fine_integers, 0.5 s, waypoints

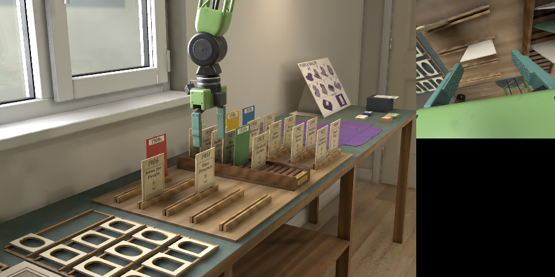R 757 21 173, 0 0 -100, -25 -97 0, 104. Camera 326 1229 489, 33 -91 -24, -94 -34 -2
75650,2138,17273,31128,-3943,-64,10400

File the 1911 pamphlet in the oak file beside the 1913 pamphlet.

76560,3738,16619,31174,-3935,-10,10400
